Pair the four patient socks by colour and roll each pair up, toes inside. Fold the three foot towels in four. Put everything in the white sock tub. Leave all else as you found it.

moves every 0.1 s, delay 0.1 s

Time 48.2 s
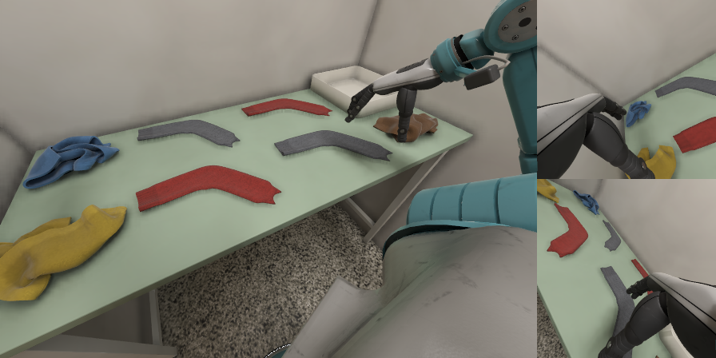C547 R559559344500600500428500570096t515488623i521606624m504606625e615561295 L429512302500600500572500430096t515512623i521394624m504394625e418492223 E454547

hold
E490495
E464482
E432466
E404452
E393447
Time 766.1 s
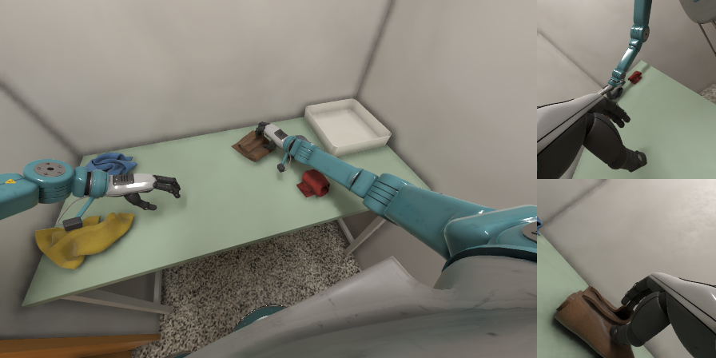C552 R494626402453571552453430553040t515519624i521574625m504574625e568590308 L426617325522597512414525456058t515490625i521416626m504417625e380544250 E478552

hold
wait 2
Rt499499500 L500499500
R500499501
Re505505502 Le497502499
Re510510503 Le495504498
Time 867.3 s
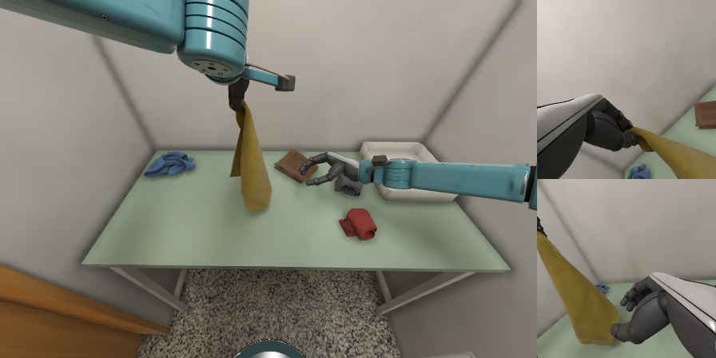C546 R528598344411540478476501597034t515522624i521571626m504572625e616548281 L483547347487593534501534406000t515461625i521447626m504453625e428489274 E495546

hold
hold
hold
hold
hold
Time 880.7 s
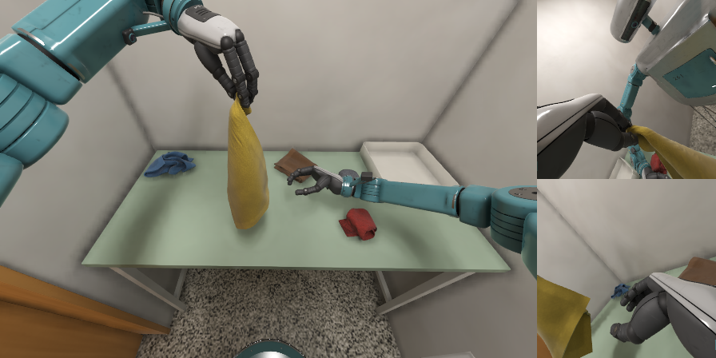C546 R520606342409511461460500592034t515522624i521571626m504572625e603565287 L489536328537592487429537559000t516461625i521447626m505452626e427526294 E495546

R497487501501489498500 L500501493500509500500
R497487501501489498500 L500501493500509500500
R496488501501490498500 L501501493500508500500
R495488499502490498500 L501501493500508501500
R494488499502489498500 L500501494500508500500
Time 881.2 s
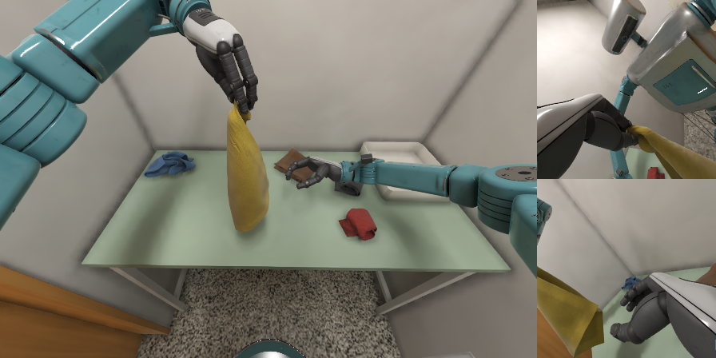C547 R517599345419515444443500582034t515522624i521571626m504572625e596559297 L488536327535592481439537570000t516461625i521447626m505452626e430525297 E495546

R493488498502489498500 L500500494500508500500e509496500
R493488497501489498500 L500501494500508500500e507495499
R492488496501490499500 L501501494500508501500e507488497
R491489496502490499500 L501502494500507501500e504485496
R491488496502489499500 L500501495500506500500e501485497
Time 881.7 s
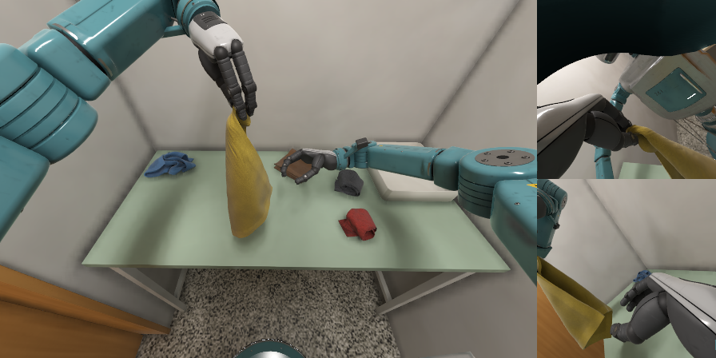C546 R515594340431520430429500570034t515522624i521571626m504572625e590557298 L489538320531592476450537578000t516461625i521447626m505452626e436524294 E495546

R490488495502489498500e486496505 L500500494500506499500e500488497
R490491494501490498500e485496507 L500501496e500493498
R492491495501491499500 L500501499
R493492496501493500500 L499500499500501500500
R495496497501496500500 L499500497
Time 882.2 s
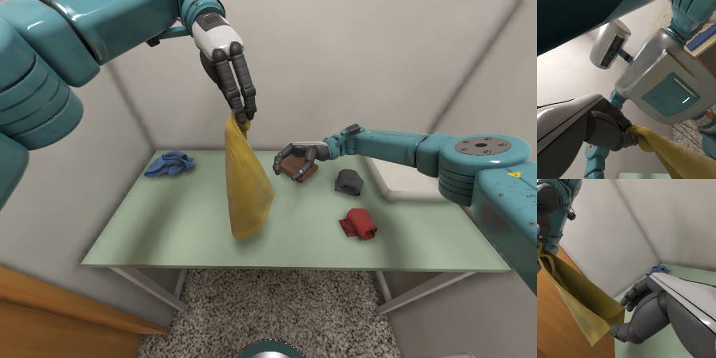C547 R509587340446524419417500556034t515522624i521571626m504572625e580552305 L488536321530592474456537582000t516461625i521447626m505452626e435517295 E495546

R498497499501498500500
hold
hold
hold
hold
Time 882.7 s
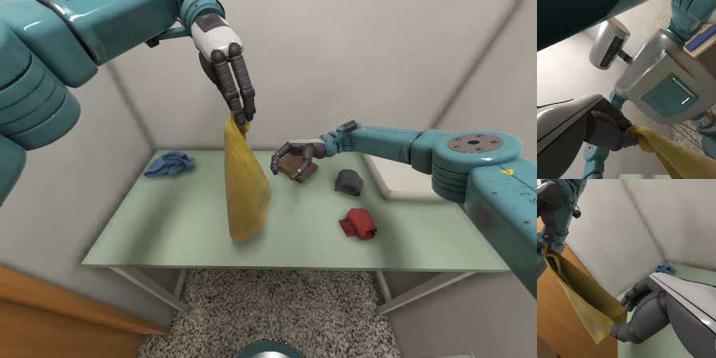C547 R508586340449525417415500552034t515522624i521571626m504572625e578551306 L488537320530592474456537582000t516461625i521447626m505452626e434517296 E495546

hold
hold
hold
hold
hold
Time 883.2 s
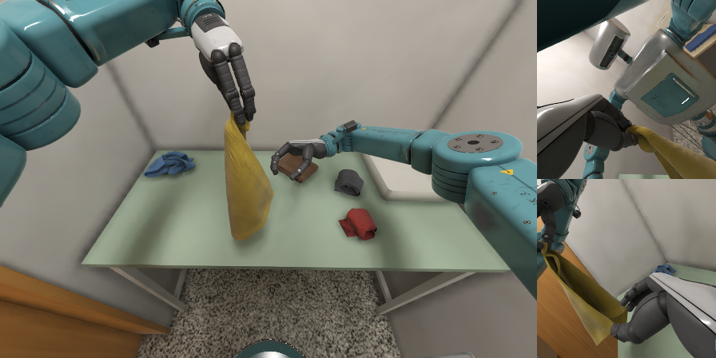C547 R508586340449524417415500552034t515522624i521571626m504572625e578551306 L488537321530592474456537582000t516461625i521447626m505452626e434517296 E495546

hold
hold
hold
hold
hold
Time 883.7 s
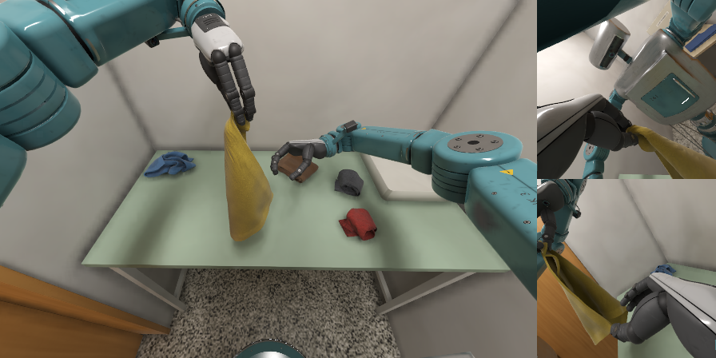C547 R508586340449524417415500552034t515522624i521571626m504572625e578551306 L488537321530592474456537582000t516461625i521447626m505452626e434517296 E495546

hold
hold
hold
hold
hold
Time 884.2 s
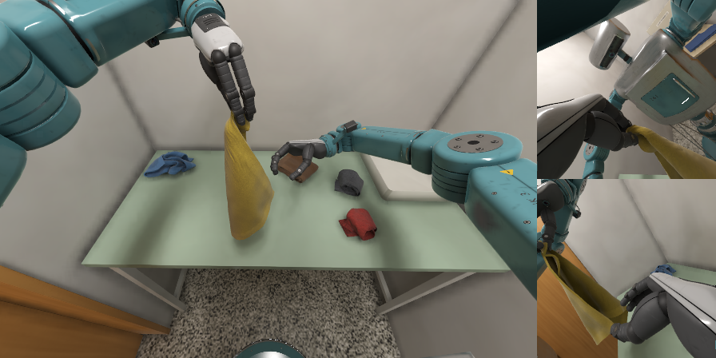C547 R508586340449524417415500552034t515522624i521571626m504572625e578551306 L488537321530592474456537582000t516461625i521447626m505452626e434517296 E495546

hold
hold
hold
hold
hold
hold
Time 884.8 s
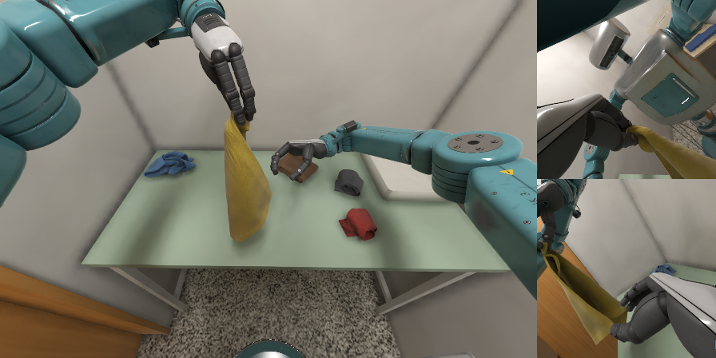C547 R508586340449524417415500552034t515522624i521571626m504572625e578551306 L488537321530592474456537582000t516461625i521447626m505452626e434517296 E495546

hold
hold
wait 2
R498501498t500502500i500498500m500498500
R496502495t500506499i500495499
R495504491t500502500i500498500
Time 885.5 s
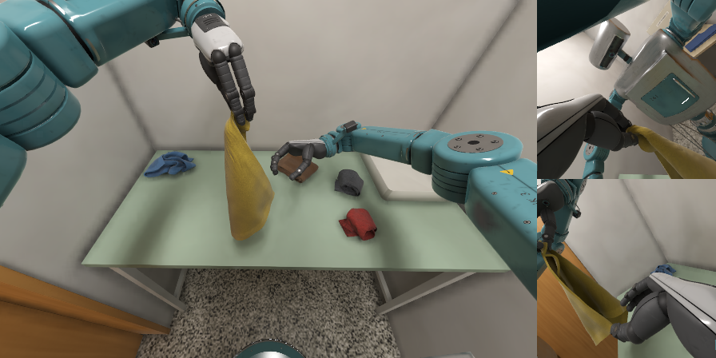C547 R508586339449524417415500552033t515523624i521571626m504571625e578551306 L488537321530592474456537582000t516461625i521447626m505452626e434517296 E495546

R493505488500499500500
R492506486
R491507484500499500500
R491507484
R491506484499499500500
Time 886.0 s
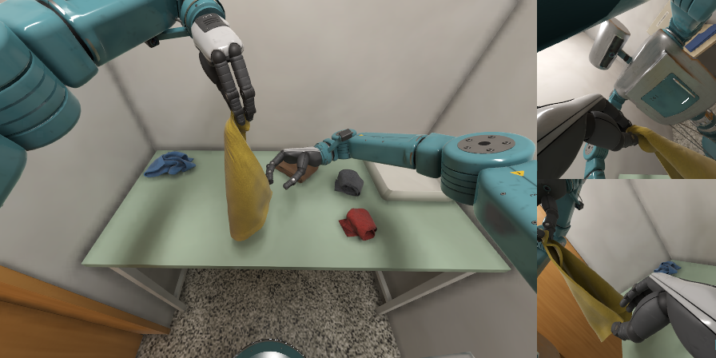C547 R504589333450524417414500551029t515525624i521569626m504570625e582551305 L488537321530592474456537582000t516461625i521447626m505452626e434517296 E495546

R491506485
R492506487500499500500
R494504490
R496503493
R498502496
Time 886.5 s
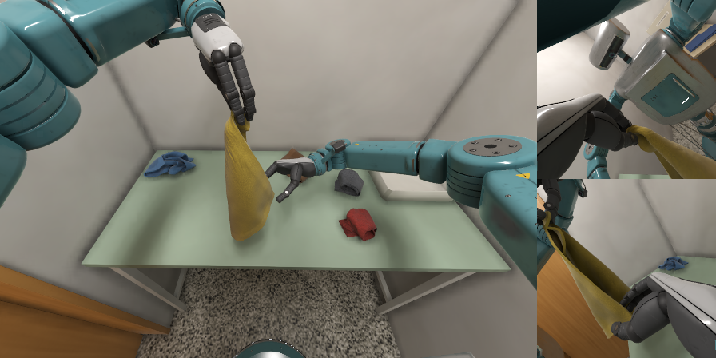C547 R500591325452524416413500550029t515525624i521569626m504570625e584552304 L488537321530592474456537582000t516461625i521447626m505452626e434517296 E495546

hold
hold
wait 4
Rt500503500i500495500m500497500
Rt500505500i500493500m500495500
Ri500493500m500495500
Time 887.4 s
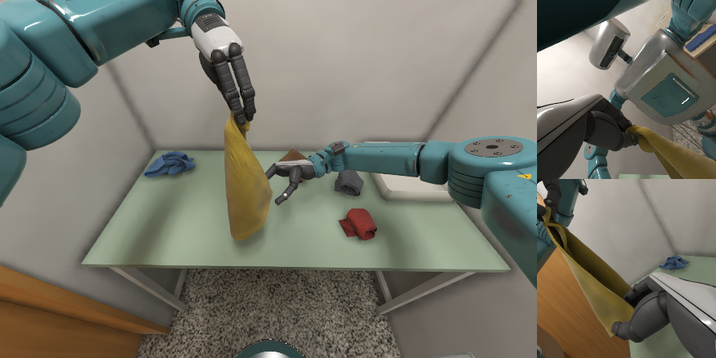C547 R500592324452524416413500550026t515526624i521566626m504568625e584552304 L488537321530592474456537582000t516461625i521447626m505452626e434517296 E495546

Rt500504500i500493499m500495500
Rt500504500i500493499m500495500
Rt500504500i500494500m500495500
Rt500504500i500496500m500495500
Rt500505500i500495500m500495500
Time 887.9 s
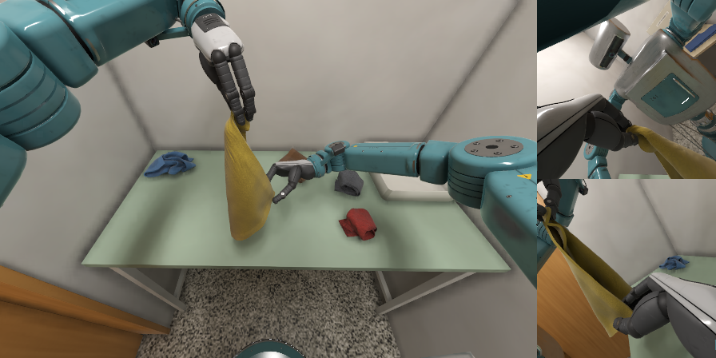C547 R500592324452524416413500550010t516533624i521556626m504560625e584552304 L488537321530592474456537582000t516461625i521447626m505452626e434517296 E495546

Rt500505500i500494500m500495500
Rt500505500i500495500m500495500
Rt500505500i500494499m500495500
Rt500506500m500495500
Rt500508499m500495499
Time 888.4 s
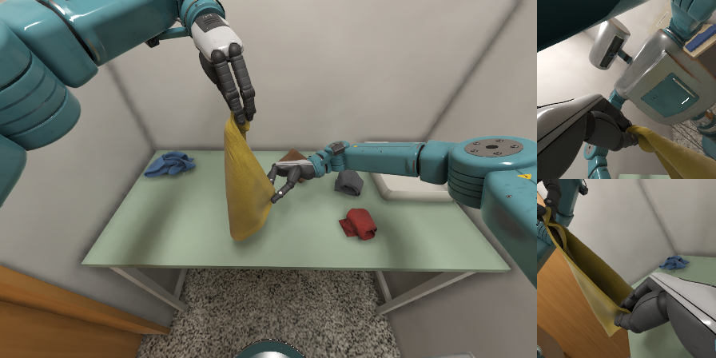C547 R500592324452524416413500550000t516537625i522552626m504552626e584552304 L488537321530592474456537582000t516461625i521447626m505452626e434517296 E495546

Rt500505499i499496499m500499500
Rt501518493i498487495m500495497
Rt503529487i497479491m501491495
Rt504537482i496475488m501489494
hold
hold
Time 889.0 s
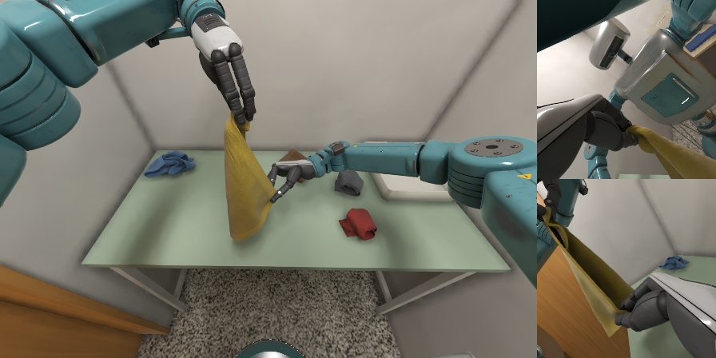C547 R500592324452524416413500550000t515539625i522550626m504549625e584552304 L488537321530592474456537582000t516461625i521447626m505452626e434517296 E495546

hold
hold
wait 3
R501498501501501499500 L499501502
R503497503503502499500 L498502503500498501500
R506495504506504499500 L496503505499495501500
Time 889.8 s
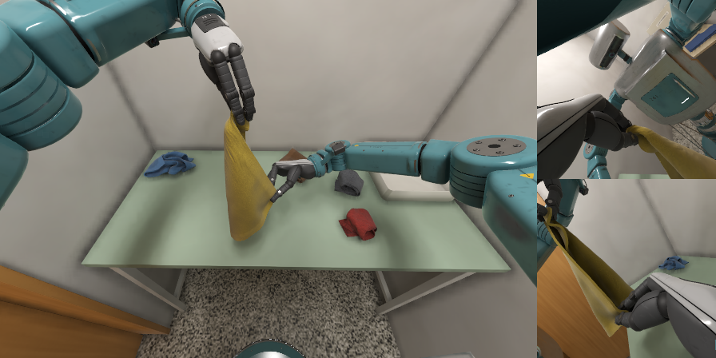C547 R500592325451525417414500551000t515539625i522550626m504549625e585552304 L487537321530592474456537582000t516461625i521447626m505452626e435517296 E495546

R508493505508506499500 L494503506499493501500e489506502
R509491506509507498500 L492504507499492502500e488508501
R510491507510507497500 L492505507499491502500e486509501
R510490507510508497500 L492505508499490502500e486509501
R510489507510508497500 L492505508498490502500e488510501
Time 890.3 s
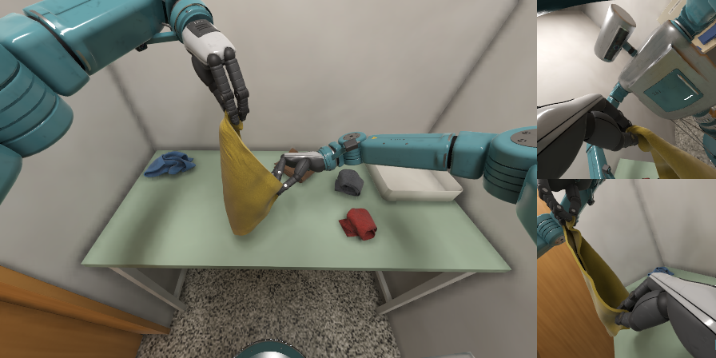C547 R504588328443539428420494560000t515539625i522550626m504549625e593546301 L484539324530592477444537574000t516461625i521447626m505452626e430520296 E495546

R509490507510508497500 L492506507498490502500e486511500
R509490507510507497500 L493506507498490502500e487510501
R509489506509507496500 L492505508498490502500
R510489505509507496500 L492506507498490502500
R510488506510508496500 L492506507498490502500
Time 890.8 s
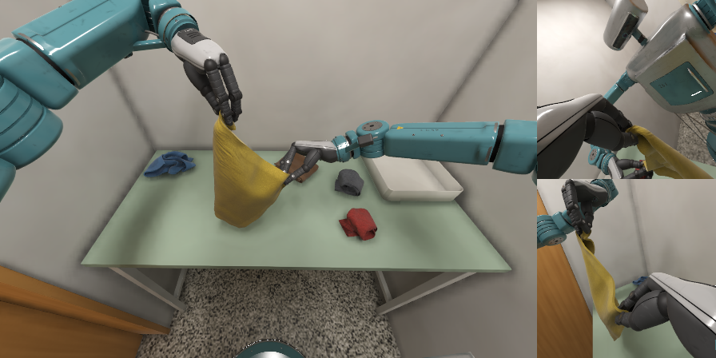C547 R509583332437554444428488569000t515539625i522550626m504548625e602538296 L480542328531593479430537561000t516461625i521447626m505452626e423525296 E495546

R510488506510508496500 L493507507497489502500
R510488506510507496500 L493506507496489502500e488510497
R510488506510507495500 L492506507496489502500
R509488505510507495500 L493506508497489502500
R508488505509507495500 L493507507497489502500
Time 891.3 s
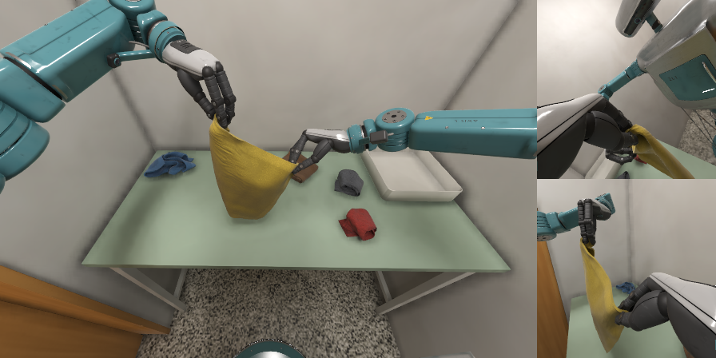C546 R516579333436568465437480575000t515539625i522550626m504548624e611532286 L478547329532593479419538544000t516460625i521447626m505453626e418530292 E495546

R507487505509508495500 L494507507496489502500
R506487505509508495500 L494507507496489501500
R504488504509508495500 L495507507497489501500
R502489505508508494500 L495507506497489501500
R501488504508508494500 L495507506497489501500e489509497
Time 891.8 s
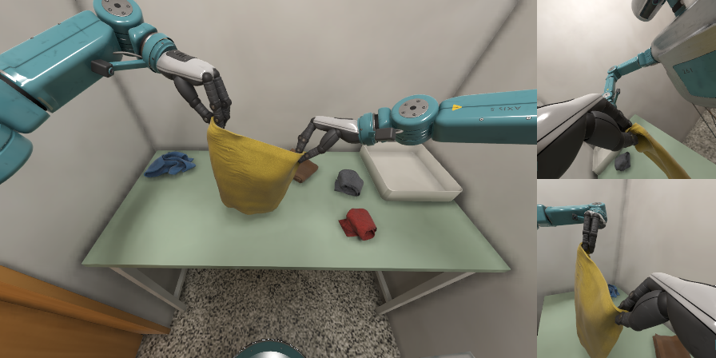C546 R519573336439578486446472580000t515539625i522550626m504548624e613522281 L475551333533592480411537525000t516460625i521447626m505453626e412533290 E495546

R501488504507508494500 L495507507497489500500
R501489503506507495500 L497506506497490500500
R500490503506506496500 L498505505497492500500
R500491503506506496500e493482495 L498505504497492500500
R501490504506508495500e496488495 L497506505497491500500
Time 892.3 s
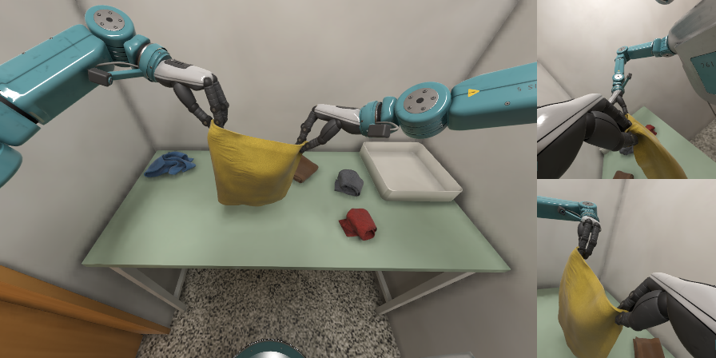C546 R519567339445583503454467582000t515539625i522550626m504548624e609507278 L473554336536591481408538506000t516460625i521447626m505453626e407536288 E495546

R502490503506509493500e497489494 L497506505497490500500
R502489503506510492500 L497507506496490500500
R500489503506509493500 L497507506496490500500
R499489503506509494500e495493499 L498507506496490500500
R499490502506508495500e498497500 L498507505497490499500
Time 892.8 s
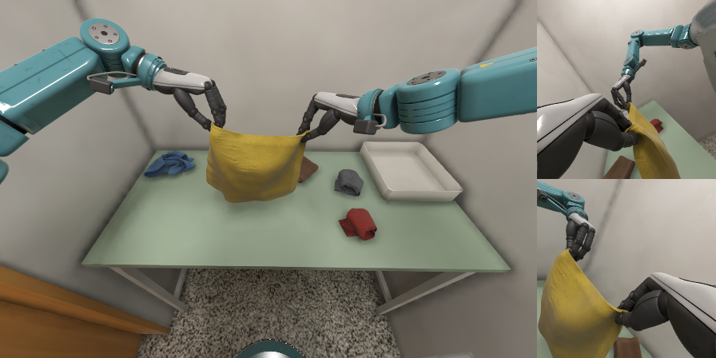C547 R518561345457588520463462585000t515539625i522550626m504548624e604498278 L470556342539590482408537487000t516460625i521447626m505454626e400537289 E495546

R500492502504506496500e498499501 L499505503498492499500
R499494501503504497500 L499503502498495500500
L500502502499497500500
hold
hold
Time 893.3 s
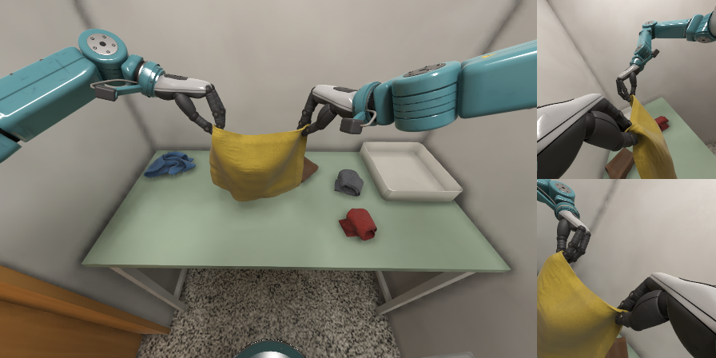C546 R520559342464589529468459586000t515539625i522550626m504548624e605499275 L472559341542589482410537476000t516460625i521447626m505454626e399540284 E495546

hold
hold
hold
hold
hold
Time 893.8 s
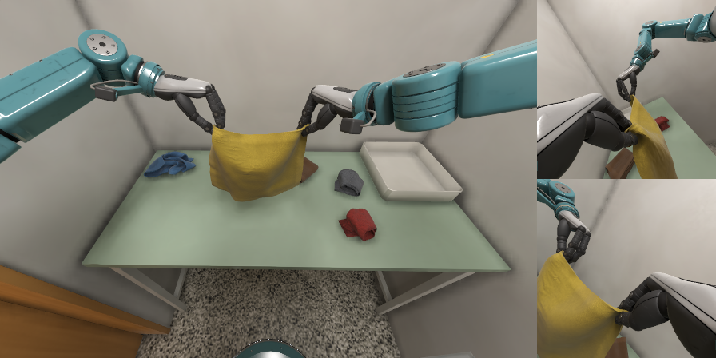C546 R520559342464589529468459586000t515539625i522550626m504548624e605499275 L472559341542589483410538476000t516460625i521447626m505454626e399540284 E495546

hold
R500500500500501500500
hold
hold
hold
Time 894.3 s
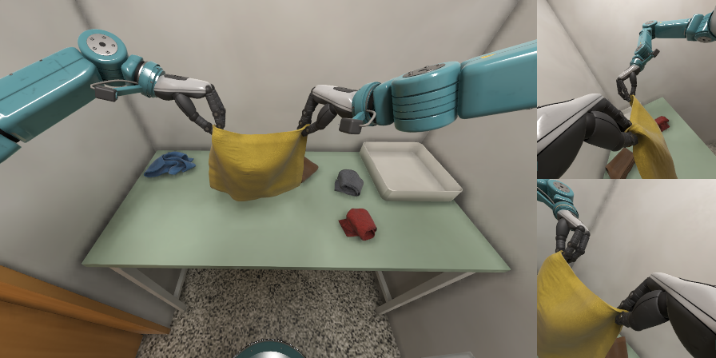C546 R520559342464589529469459586000t515539625i522550626m504548624e604499275 L472559341542589483410538476000t516460625i521447626m505454626e399540284 E495546

hold
hold
hold
hold
hold
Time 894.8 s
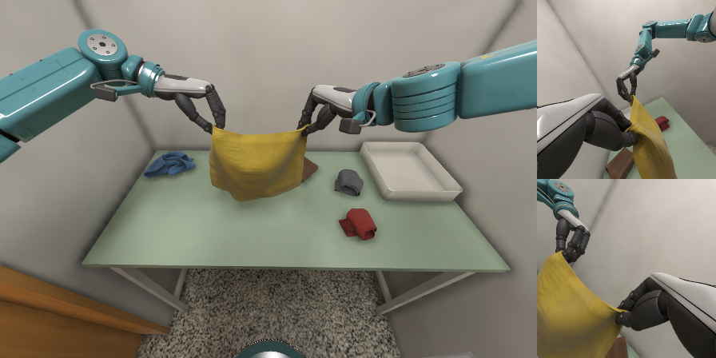C546 R520559342464589529469459586000t515539625i522550626m504548624e604499275 L472559341542589483410538477000t516460625i521447626m505454626e399540284 E495546

hold
hold
hold
hold
hold
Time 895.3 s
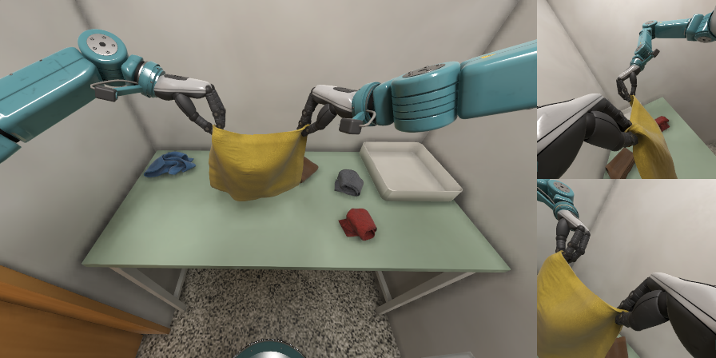C546 R520559342464589529469459586000t515539625i522551626m504548624e604499275 L472559341542589483410538477000t516460625i521447626m505454626e399540284 E495546

hold
hold
hold
hold
R501500500 L500500499499498501500
R502501499499501499500e503503500 L501501498499496501500
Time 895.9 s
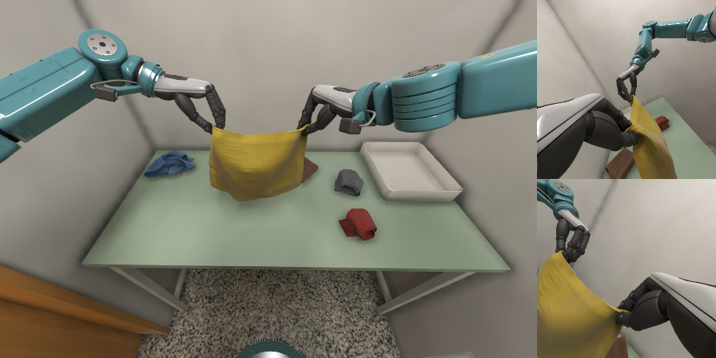C546 R520559342464589529469459586000t515539625i522551626m504548624e604499275 L472559341542589483410537476000t516460625i521447626m505454626e399540284 E495546

R504502497499502498500e504504499 L501502497499493501500
R506503496499503498500e504503498 L502503496499490501500
R506503496499503498500e504502498 L502503496499488501500
R507503495498503498500e503501498 L503503495499488501500
R507504495498503497500e503501498 L503504495499487501500
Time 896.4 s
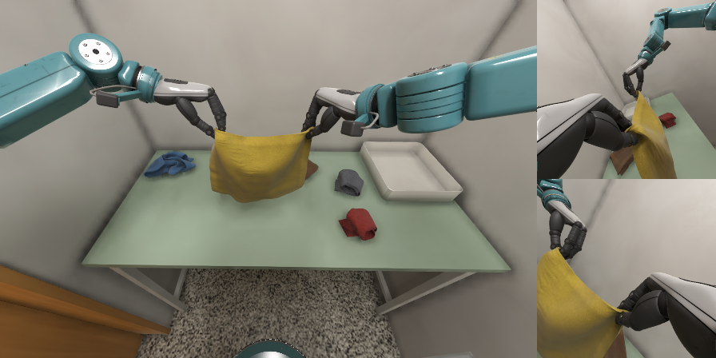C547 R521559344468590528471462588000t515539625i522551626m504548624e605499278 L471559342542590488415535461000t516460625i521447626m505454625e392538283 E495546

R507505495498504497500e503502499 L503504496499487502500
R507505495498504498500e503503499 L502504496498487502500
R507504495499504498500e504504499 L503504496498487501500
R506504495499503497500e503503499 L503505495498486501500
R506504495498503497500e503503499 L502504495498486501500e493484490
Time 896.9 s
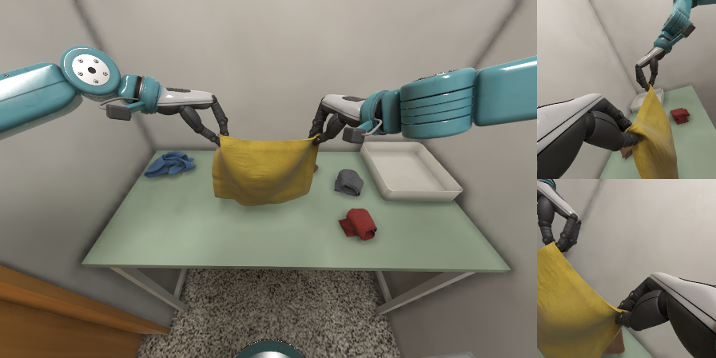C546 R527563338474592528476466591000t515539625i522550626m504548624e608502274 L474563337542591495425531441000t516460625i521447626m505454625e387536275 E495546

R506504495498504498500e503503499 L502504495499487501500e495482490
R506504495498504498500e503503500 L502504495499487501500
R506504495498503498500e503504500 L503504495498487500500
R506504495498503497500e503504500 L502504495498487500500
R506504495498503497500e503504500 L502504494498487500500
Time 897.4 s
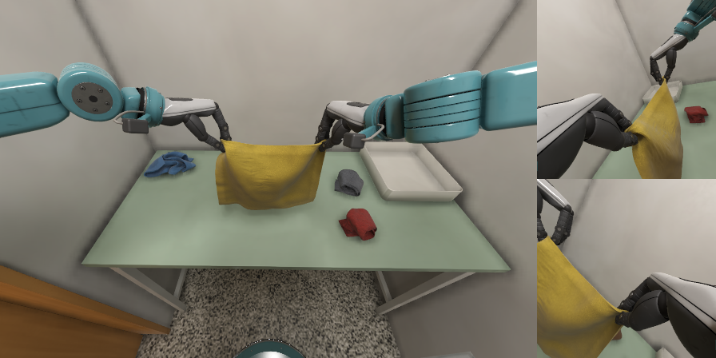C546 R530565335479594526480470593000t515539625i522550626m504548624e610503274 L475565335541591503441529424000t516460625i521447626m505454625e385527270 E495546

R506504495498503498500e503504500 L502504494498487500500
R506504494498504498500e503504501 L503504495497486500500
R506505494498504498500e502504501 L503505495497486500500
R505505495498503497500e502504501 L502504495498487500500
R505505495498503497500e501505502 L502504495498487500500
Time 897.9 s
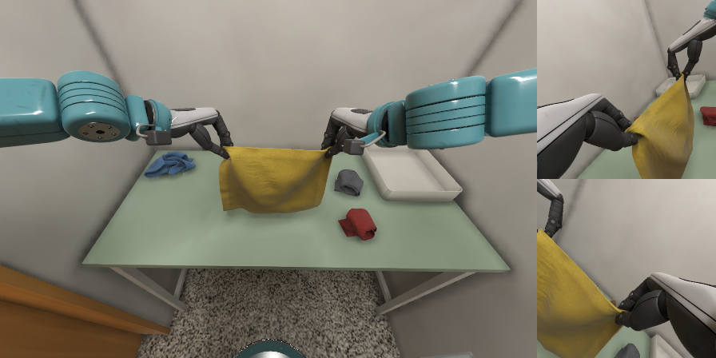C546 R534568332484596524485474595000t515540625i522550626m504547624e611506274 L476568332539591509461525412000t516460625i521447626m505455625e385522269 E495546

R505504495498503498500e502504501 L502504495498486500500
R506503495498503498500e502504501 L502504495498486500500
R505504495498503498500e502505502 L502504495498487500500
R504504496498503498500e501505502 L502503496498489500500
R503503497e500506502 L501503496498492500500
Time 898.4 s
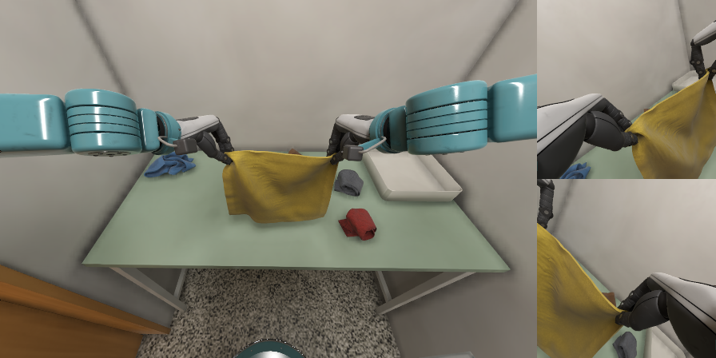C546 R537570330490597521489478597000t515540625i522550626m504547624e612509275 L477570330537592515482522404000t516460625i521447626m505455625e387523272 E495546

R502502498499501499500e501506502 L500502498499494500500
hold
hold
R500500500 L500500500
hold
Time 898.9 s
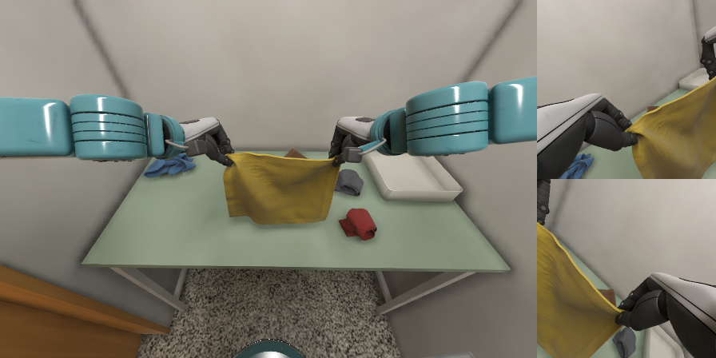C546 R537570329491598520490479597000t515540625i522550626m504547624e613510275 L477570329536592516489521403000t516459625i521447626m505455625e388523273 E495546

hold
hold
hold
hold
hold
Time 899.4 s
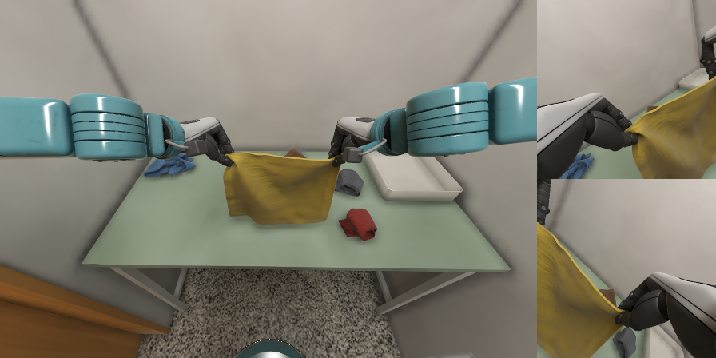C546 R537570329491598520490479597000t515540625i522550626m504547624e613510275 L477570329536592516489521403000t516459625i521447626m505455625e389522273 E495546

hold
hold
hold
hold
hold
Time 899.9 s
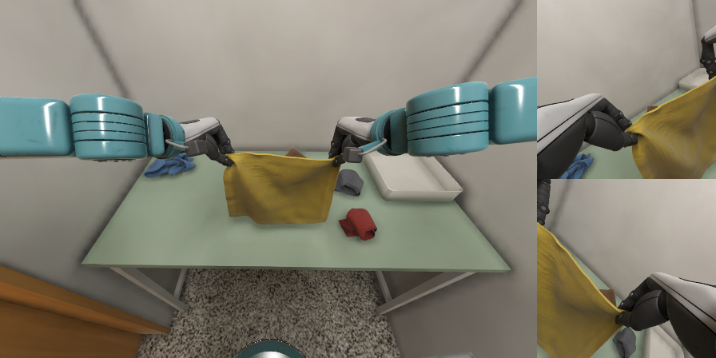C546 R537570329491598520490479597000t515540625i522550626m504547624e613510275 L477570329536592516489521403000t516459625i521447626m505455625e389522273 E495546

hold
R500503498499501500500 L500503498498500499500
R500507496497501500500 L500507496496500498500
R500511494495500499500 L499512494495500497500
R501514494494499499500e500508504 L499515494494500497500
R501517495494500499500e502513506 L499518495493500497500
